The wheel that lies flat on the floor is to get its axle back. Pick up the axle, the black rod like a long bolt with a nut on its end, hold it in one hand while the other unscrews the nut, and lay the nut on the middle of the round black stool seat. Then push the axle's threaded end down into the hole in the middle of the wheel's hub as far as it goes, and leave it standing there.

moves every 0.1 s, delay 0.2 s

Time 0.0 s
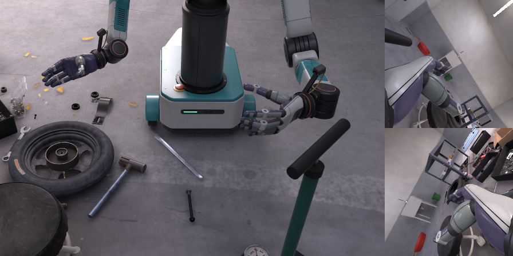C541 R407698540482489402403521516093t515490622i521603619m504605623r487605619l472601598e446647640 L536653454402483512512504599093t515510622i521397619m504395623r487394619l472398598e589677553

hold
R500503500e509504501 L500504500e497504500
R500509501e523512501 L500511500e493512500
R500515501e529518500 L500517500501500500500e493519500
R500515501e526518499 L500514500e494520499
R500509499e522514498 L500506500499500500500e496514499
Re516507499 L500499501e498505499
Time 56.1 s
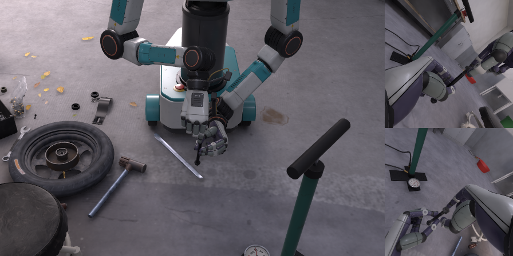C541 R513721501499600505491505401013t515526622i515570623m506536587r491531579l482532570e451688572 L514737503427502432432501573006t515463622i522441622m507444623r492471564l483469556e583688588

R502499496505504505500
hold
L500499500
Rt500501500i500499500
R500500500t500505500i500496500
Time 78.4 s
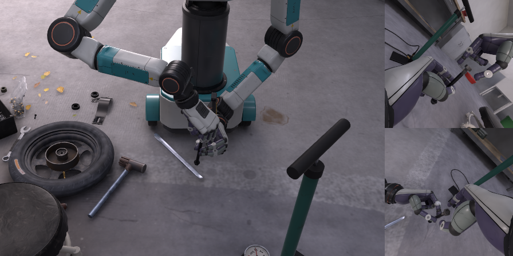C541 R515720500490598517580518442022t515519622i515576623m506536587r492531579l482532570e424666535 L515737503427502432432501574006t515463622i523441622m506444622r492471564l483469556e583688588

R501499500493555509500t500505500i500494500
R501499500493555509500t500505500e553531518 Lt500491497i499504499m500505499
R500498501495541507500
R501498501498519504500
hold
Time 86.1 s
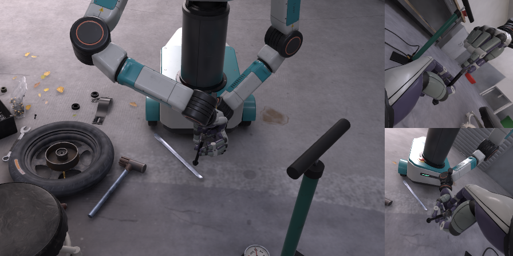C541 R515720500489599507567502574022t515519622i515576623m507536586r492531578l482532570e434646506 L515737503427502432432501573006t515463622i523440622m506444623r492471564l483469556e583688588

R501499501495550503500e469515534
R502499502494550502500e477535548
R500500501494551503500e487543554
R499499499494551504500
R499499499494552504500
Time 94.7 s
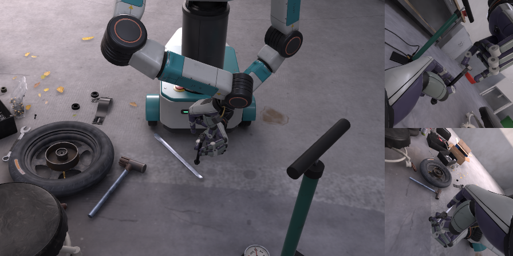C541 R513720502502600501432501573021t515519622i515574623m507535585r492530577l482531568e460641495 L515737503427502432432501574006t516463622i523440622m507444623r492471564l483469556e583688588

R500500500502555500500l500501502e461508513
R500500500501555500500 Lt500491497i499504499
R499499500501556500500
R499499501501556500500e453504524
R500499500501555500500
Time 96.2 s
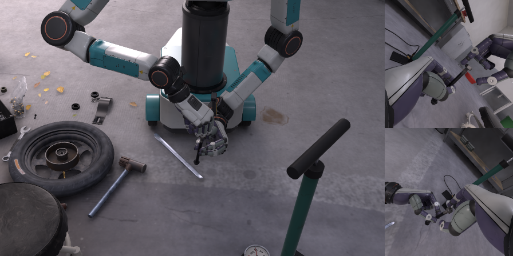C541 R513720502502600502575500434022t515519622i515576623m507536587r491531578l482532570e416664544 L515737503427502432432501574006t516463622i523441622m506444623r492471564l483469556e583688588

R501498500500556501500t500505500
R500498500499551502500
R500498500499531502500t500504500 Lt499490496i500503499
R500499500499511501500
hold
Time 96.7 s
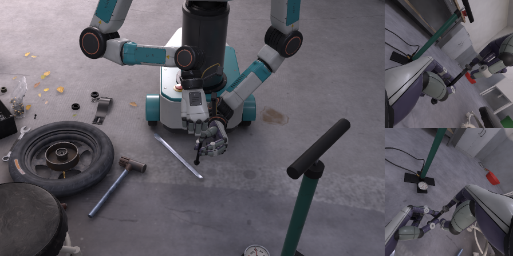C541 R513720502503600501505501400015t515524622i515571623m507536587r491531578l482532570e437683565 L515737503427502432432501574006t515463622i523441622m506444623r492471564l483469556e583688588

R501499501
R501499500501500501500
R503499498503502504500
R505499496504504507500
R507499495505504509500
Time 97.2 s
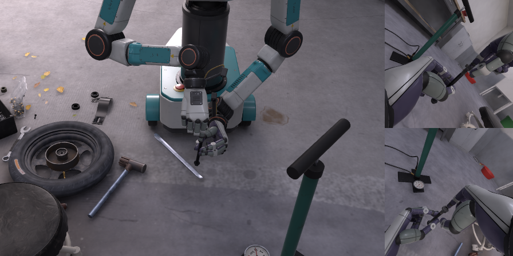C541 R513720502500600503503503400014t515524622i515571623m507536587r491531578l482532570e440684564 L515737503427502432432501574006t515463622i523441622m506444623r492471564l483469556e583688588

R506499496505504508500e523504484
R503499498503503505500
Lt501491497
R500500500
Rt499501500i500495499
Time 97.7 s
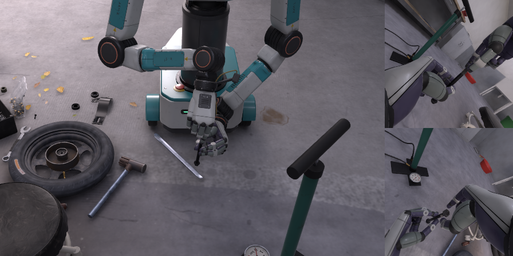C541 R515719500490599510496510401014t515524622i515571623m507536587r491531578l482532570e449686559 L515737503427502432432501574006t515463622i523441622m506444623r492471564l483469556e583688588

Rt500504500i501492499
Rt500508500i501495499
R500499500i500499500
hold
Rt500504500i500498500
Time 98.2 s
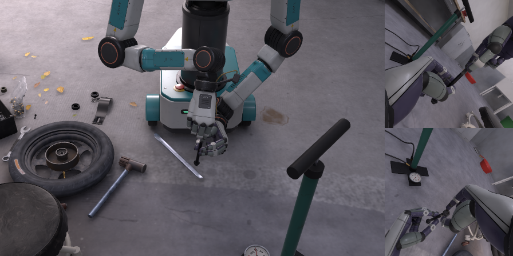C541 R515719500490599510496509401005t515531622i516564622m507536587r491531578l482532570e449686559 L515737503427502432432501573006t515463622i523441622m506444623r492471564l483469556e583688588

Ri500499500
hold
Rt500500499i500503501
Rt500505498i500498499m500500499r500500499l501500500
Rt501510497i501492499m500498496r501499496l501499497
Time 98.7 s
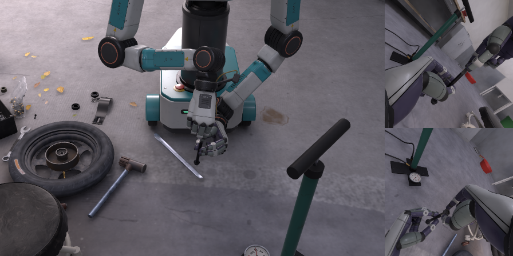C541 R515719500490599510496509401002t515534622i515565623m507536587r491531578l482532570e449686558 L515737503427502432432501573006t516463622i523441622m506444623r492471564l483469556e583688588

Rt501512497i502489498m500498496l502499496
R500500500501495499500t501510497m500498496r500499496
R500500500503474497500t501511496i502488497m500498496r500499496l502500496
R500500500505455496500m500498496r500499496l501499496
R500499501506446495500t501511496m500499496r500499496l501499496e449471469
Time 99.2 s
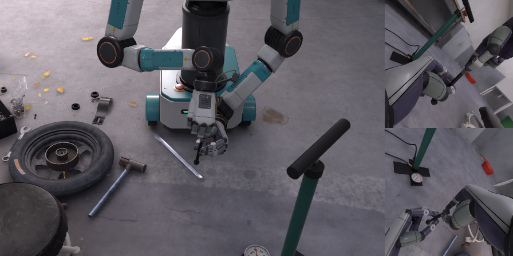C541 R515720500490599510513511402000t516536621i516563622m507533582r492530574l483531565e444684557 L515737503427502432432501574006t516463622i523441622m506444623r492471564l483469556e583688588

R500499501506445494500m500499496r500499496l500499496
R499499500506445493500m500499496r500499496
R499499500507445493500t501512496m500499496r500499496l500500497
R499499500507445494500m500499496r500499496
R500499499506445494500
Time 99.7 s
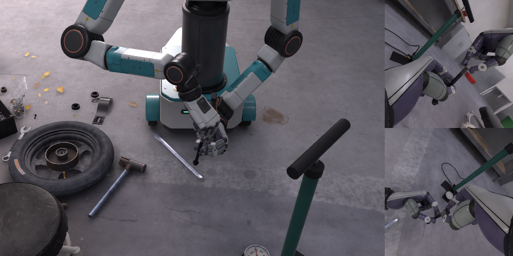C541 R515719500489599510591514462000t516536621i516563622m507532575r492528568l483530559e424668538 L515737503427502432432501573006t516463622i523441622m506444623r492471564l483469556e583688588

R500500499506445493500m500500497r500500497l501501499
R500499500507445494500
R500499501507444494500
R500499500507444494500m500501498r500501498
R500499500506444495500
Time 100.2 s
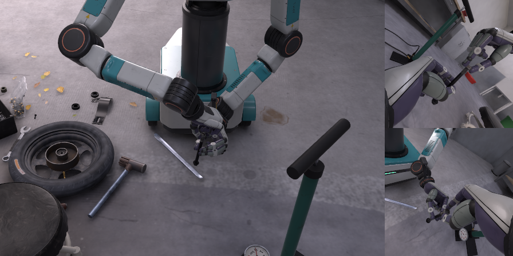C541 R515719500490599509580503560000t516536622i516563622m507531571r492528565l484531557e434660518 L514737503427502432432501573006t515463622i523441622m506444623r492471564l483469556e583688588

R501499500506444495500
R501499501506444495500e547489476
R501499501506444495500e544476471
R500499500506445496500e542466469
R499499499505445496500e540467474
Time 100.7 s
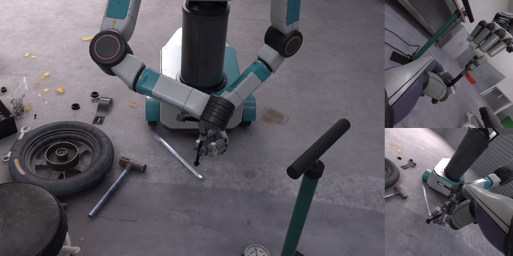C541 R515719500491599510478488597000t516536622i516563622m507532570r492529565l484531556e457654503 L515737503427502432432501573006t515463622i523441622m506444623r492471564l483469556e583688588

R500499500505445495500e534474483
R500499500505450496500t501508497i501492498
R500499500503470498500t500502499i500498499r500500499
Rt500499500i500501500r500500501
Rr499500500
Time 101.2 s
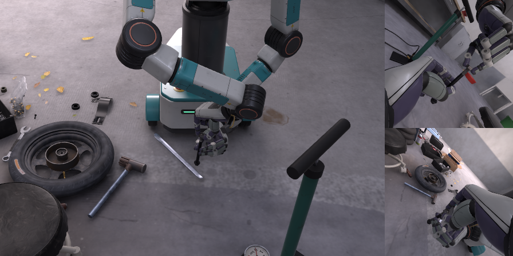C541 R515719500490599510415486552000t515536622i516564622m507532570r493529565l484531556e472643495 L514737503427502432432501574006t515463622i523441622m506444623r492471564l483469556e583688588

Rt500499500i500501500r500500499
Rt500499500r500500499
Rt500497500i500503500
Rt500493500i500506501m500500503r500500503l500500502
Rt500491500i499506501m500502511r500499505l499500508
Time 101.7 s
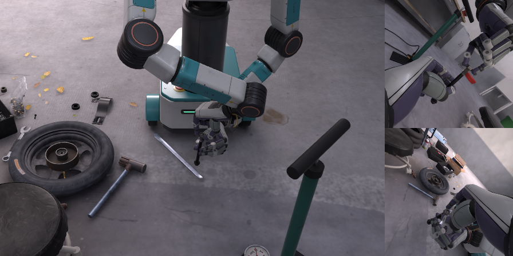C541 R515719500490599510416486552002t515532622i516567622m507532570r493529565l484531557e472643495 L514737503427502432432501574006t515463622i523441622m506444623r492471564l483469556e583688588

Rm500501508r499502509l499500506
Rm500500508r499502507l499501509
Ri500499500m499501506r499502505l500501505
Ri500498500r500501504l500501506
Rm500501503r500501502
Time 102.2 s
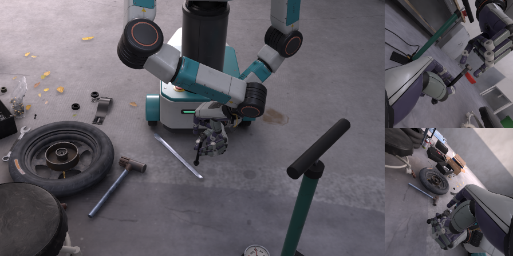C541 R515719500490599510416486552013t515525622i515572623m507533582r492530575l482532567e472643495 L515737503427502432432501574006t515463622i523441622m506444623r492471564l483469556e583688588

R500500500500505500500i499500500m500501502
R500500500498525502500t500496500i500504500m500501502
R500499500495545504500t500495500i500505500e480507504
R499500501494554505500m500502502
R500499500495555505500e465506506
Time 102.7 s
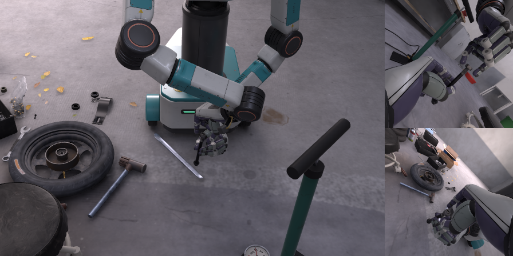C541 R515719500490599510440486579018t515522622i515574623m506535586r492531578l482532570e468645496 L515737503427502432432501574006t515463622i523441622m506444623r492471564l483469556e583688588

R500500500495555505500t500499500i500501500
R500499500494555505500
R499500501494555505500e451503515
R500499500495555505500
R500499500494555505500
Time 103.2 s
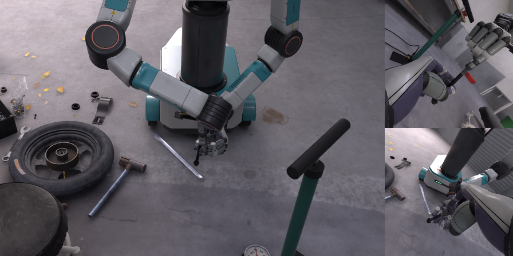C541 R515719500489599509538495592022t515520622i515576623m506537587r492531578l482532570e446647502 L515737503427502432432501574006t515463622i523441622m506444623r492471564l483469556e583688588

R500500501494555505500e453498522
R500499501494553504500
R500499502494550503500e467507529
R501498502494549503500e476526542
R502499501494550504500e487542553
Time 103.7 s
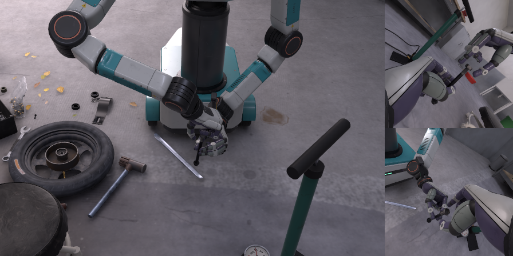C541 R515719500489599510599510508022t515519622i515576623m506537587r492531578l482532570e424648515 L515737503427502432432501573006t515463622i523441622m506444623r492471564l483469556e583688588

R500500500494551505500e498543551
R500499500494552505500
R501499500493553506500
R501499500493555506500i500498500
R501498500493555506500t500504500i500495500
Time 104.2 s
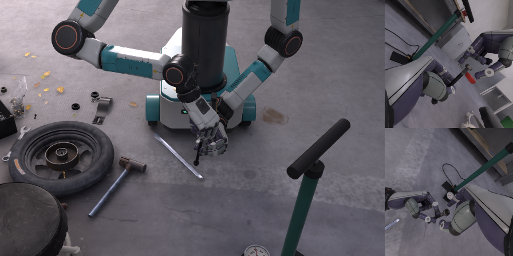C541 R515720500490599511569515429022t515519622i515576623m506537587r492531578l482532570e425668538 L515737503427502432432501574006t515463622i523441622m506444623r492471564l483469556e583688588

R501498500493555506500t500503500i500492500m500500499e550533524
R500498500494541505500t501507499i501489499m500499497r500499497l500500499
R501498501497519503500t500503500i499500500m500499500r499500500l500500501
Ri500503500m500500501
R500499500499500501500r500500501
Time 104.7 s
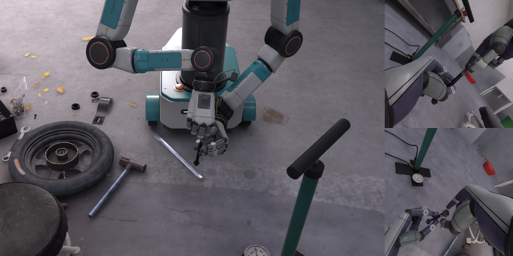C541 R515719500491599511497510401011t516525621i516566623m506536585r491531577l482532569e443682549 L515737503427502432432501574006t515463622i523441622m506444623r492471564l483469556e583688588

Ri500502500l500501501
hold
R501500501500500501500r500500499
R501501501500501501500
Rt500504500i500497500
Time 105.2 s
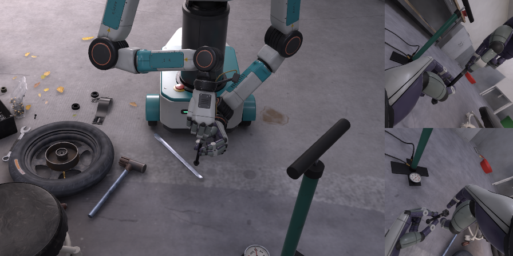C541 R515719500490599510496510401014t515525622i515570623m506536587r491531579l482532570e444682549 L515737503427502432432501574006t515463622i523441622m506444623r492471564l483469556e583688588

Rt500505500i501493499
Ri500495499
Rt500504500i500497500
Rt500504500
Rt500504500
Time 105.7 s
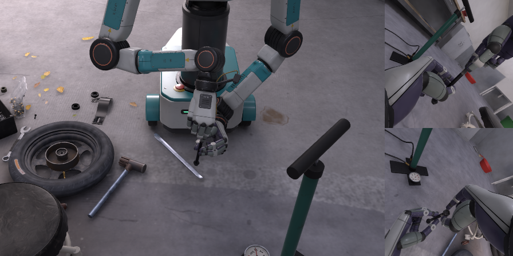C541 R515720500489599510496510401006t515530622i515565622m506536587r491531578l482532570e444683549 L515737503427502432432501573006t515463622i523441622m506444623r492471564l483469556e583688588

Ri500498500
hold
Rt500506498i501494499m500499498r500499498l501500499
Rt501510497i502490498m500498496r500499496l501499496 Lt500490497i500502500m499505498
Rt501511496i502488497m500498496l502499496
Rt501512496i502488497m500498496r500499496l502499496
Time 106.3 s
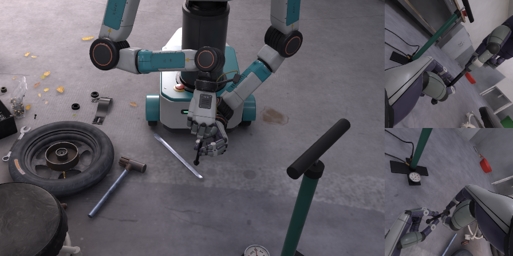C541 R515720500489599510496510401000t515534622i516563622m506536586r491531578l482532569e444683549 L515737503427502432432501573006t515463622i523441622m506444623r492471564l483469556e583688588

R500500500502487499500m500498496r500499496l502500496 Lt500489496i499504499m500507497
R500500500504465497500m500499496r500499496l501499496
R500499500505451495500m500499496r500499496l501499496e453471478
R500499501506447494500m500499496r500499496l500499496
R499499501507447494500m500499496r500499496
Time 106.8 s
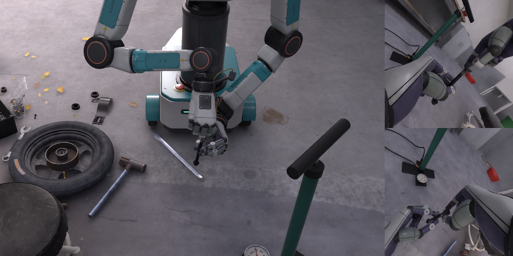C541 R515720500488599510538514409000t515535622i516562622m506533579r492529572l484531562e433676544 L515737503427502432432501573006t515463622i523441622m506444623r492471564l483469556e583688588

R499499500507447494500m500499496r500499496l500500498
R499499500507447493500m501499496r500500496l500501498
R499499499507448493500
R499499499506450494500t502512496m500500497r500500497
R500499499506450494500
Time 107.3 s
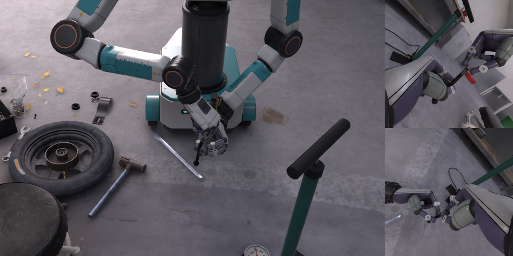C541 R515720501488599510596514475000t515535622i516562622m507532573r492528567l483531557e422659527 L515737503427502432432501573006t515463622i523441622m506444623r492471564l483469556e583688588

R500499500506449495500m500501498r500500497
R501499500507447495500
R501499500507446495500
R501499500507446494500
R500499500506447495500
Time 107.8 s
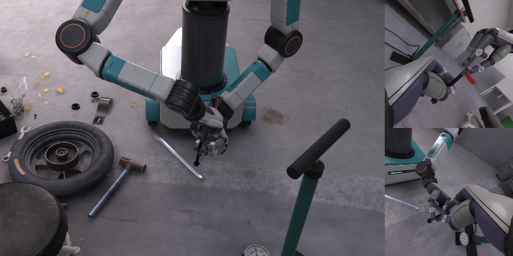C541 R515720500489599510569501573000t516535622i516562622m507532570r492528565l483531556e437655511 L514737503427502432432501573006t515463622i523441622m506444623r492471564l483469556e583688588

R500499500506447495500e547493479
R500499500506446496500
R501499501506446496500e544486482
R501499501506446495500e540479482
R500499499505446495500e536476484
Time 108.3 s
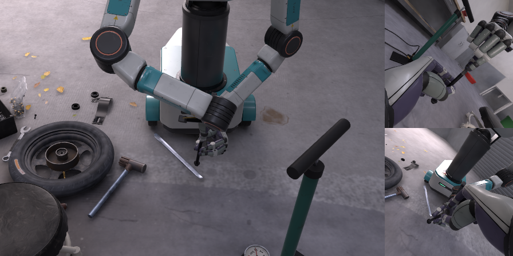C541 R515720501490599510475488596000t516535622i516562622m507532570r492528565l483531556e460651500 L514737503427502432432501573006t515463622i523441622m506444623r492471564l483469556e583688588

R500499499504457497500t501507498i501494499r500500499
R500499500503478499500t500501500i500499500r500500499l500500501
Rt500499500i499500500r499500500l499500500
Rt500499500i500501500r499500500l501500500
Rt500499500r501500500l501500500
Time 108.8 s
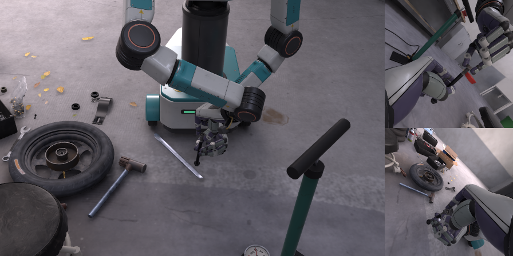C541 R515719500489599511425485564000t516533622i516563622m507532570r492528565l483531556e471644496 L514737503426502432432501574006t515463622i523441622m506444623r492471564l483469556e583688588

R500500501i500501500r501500500
Rt500496499i500504500
Rt500492499i500507500m500501508r499501505l500500502
Rt499493500i499506500m499502511r499501506l499500508
Ri499503500m499501507l500499509
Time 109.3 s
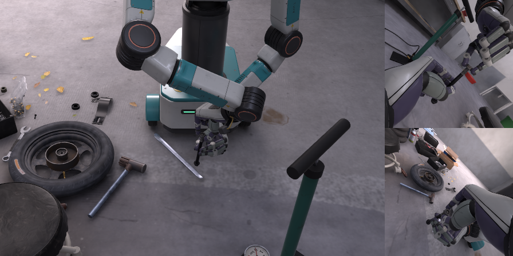C541 R515719500489599511425485564004t516531622i516566623m507532570r492528565l483531556e471644496 L515737503427502432432501573006t515463622i523441622m506444623r492471564l483469556e583688588

Rm500501503r500501504l500500507
Rm500501503r500501503 Lt502489496i500504499m499508497
R500499500498510501500t500496500i500503500r500501503l500501503
R500499500496532503500t500494500i500505500m500501503r500501503e485503501
R500500500495549505500i500505500m500501503r500501503l500501502
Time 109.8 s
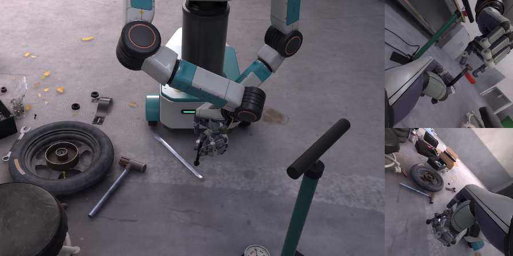C541 R515719500489599510426485565013t515525622i515571623m507534581r492530574l483531565e470645496 L515737503427502432432501573006t515463622i523441622m506444623r492471564l483469556e583688588

R500500500494555505500m500501503l500501502
R499500500494555505500m499501503l500501504e458505508
R499499500494555505500
R500499500494555505500
R500499500494555505500e450501519
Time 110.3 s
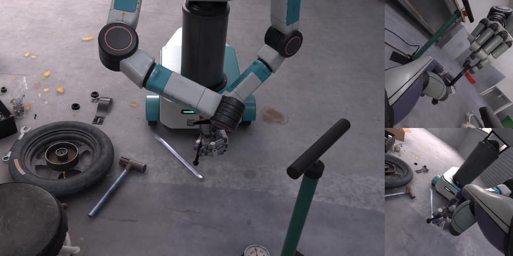C541 R515720500489599510508491599022t515519622i515576623m506536586r492531578l482532569e451647500 L515737503427502432432501574005t515463622i524441622m506444623r492471564l483469556e583688588

R500499500494556505500
R500499500494556505500
R500500501494555504500
R501499501493553504500e466514534
R501499502494552504500e477533548
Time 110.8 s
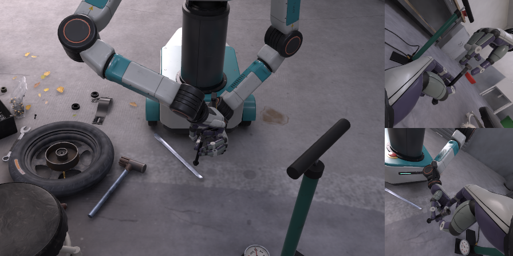C541 R515720500488599511594508534022t515519622i515576623m506536586r492531578l482532570e427648512 L515737503427502432432501574005t515463622i524441622m506444623r492471564l483469556e583688588

R500499501494552505500e489542554
R499499500493553506500
R500500500492555506500
R501499499492555505500
R501499500492555505500
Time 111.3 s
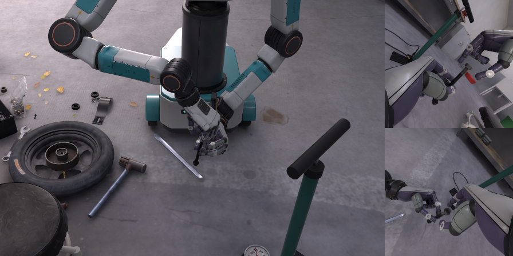C541 R515720500488599511578516439022t515519622i515576623m506536586r492531578l482532570e423666536 L515737503427502432432501574005t515463622i524441622m506444623r492471564l483469556e583688588

R501499500493556506500t500503500i499498500
R501499500493556507500t500505500i499496500
R501499501494549506500t500505500i500495500e551525517
R501498502496528504500i500496500l500501500
Rt500499500i500499500
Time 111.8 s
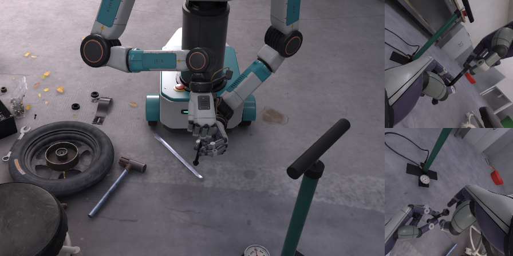C541 R515720500490599511489510401016t515523622i515572623m506536586r492531578l482532570e446683550 L514737503427502432432501574005t515463622i524441622m506444623r492471564l483469556e583688588

Rt500501500 Lt500489496m500507497
R500500500i500499500l500500501
R500499499499501501500i500499500
R501499499499505502500
R501499499500508502500
